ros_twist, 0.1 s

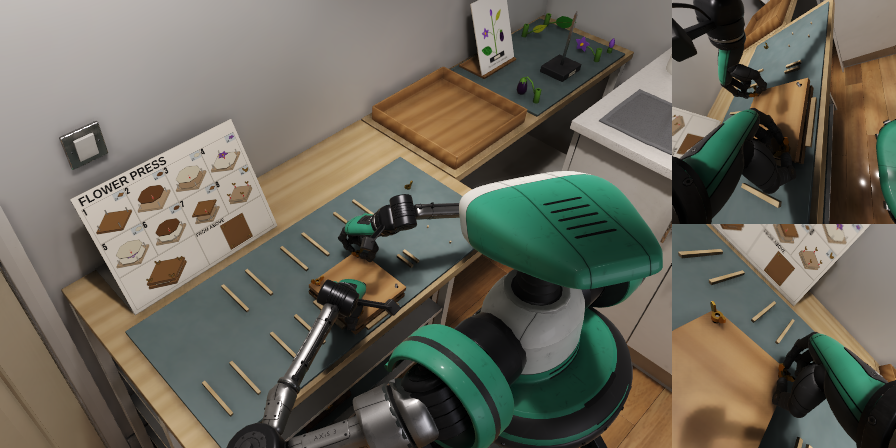R 504 -65 45, 0 1 -100, 99 15 0, 8, tips 17 30 107, 18 60 108, 6 45 63, -10 43 56, -22 42 51. L 377 67 43, -1 0 -100, -58 82 1, 7, tips 18 -31 107, 18 -61 109, 6 -45 62, -10 -43 56, -22 -42 51. Base. Camera -199 653 1173, 52 -48 -71, -68 -73 0

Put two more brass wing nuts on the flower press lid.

right_twist: {linear: {x: 0.002, y: -0.016, z: 0.058}, angular: {x: 0.00, y: 0.00, z: 0.00}}
right_gripper: {position: 0.017}
right_thumb: {thumb_x: 0.000, thumb_y: 0.000, thumb_z: 0.000}
right_index: {index_x: 0.000, index_y: 0.015, index_z: 0.000}
right_middle: {middle_x: 0.000, middle_y: 0.000, middle_z: 0.022}
right_ring: {ring_x: 0.000, ring_y: -0.007, ring_z: 0.026}
right_little: {little_x: 0.000, little_y: -0.001, little_z: 0.016}
left_twist: {linear: {x: 0.010, y: 0.011, z: 0.054}, angular: {x: 0.00, y: 0.00, z: 0.00}}
left_gripper: {position: 0.015}
left_thumb: {thumb_x: 0.000, thumb_y: 0.000, thumb_z: 0.000}
left_index: {index_x: 0.000, index_y: 0.000, index_z: 0.000}
left_middle: {middle_x: 0.000, middle_y: 0.007, middle_z: 0.027}
left_ring: {ring_x: 0.000, ring_y: 0.007, ring_z: 0.026}
left_little: {little_x: 0.000, little_y: 0.001, little_z: 0.016}
cmd_vel: {linear: {x: 0.000, y: 0.000}, angular: {z: 0.00}}
